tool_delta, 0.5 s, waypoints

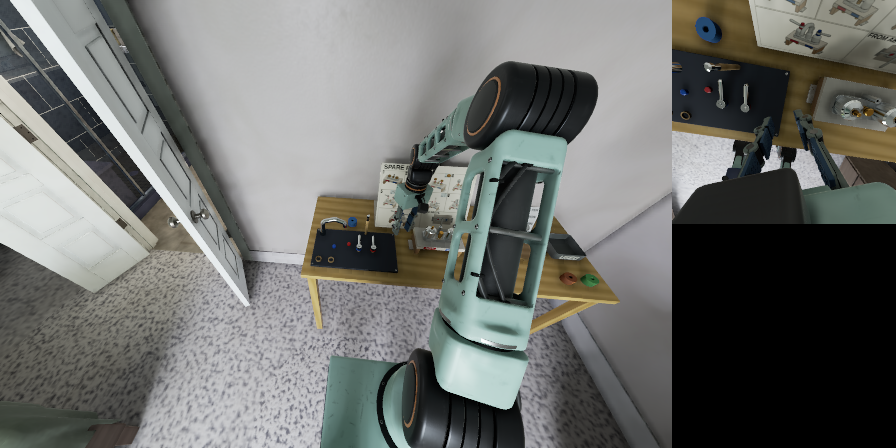R 239 611 531, 0 100 -3, 94 1 34, 38. Base. Camera 739, 0 75 67, 100 0 0

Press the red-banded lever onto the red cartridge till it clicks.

R520409559501496553500 B500500500
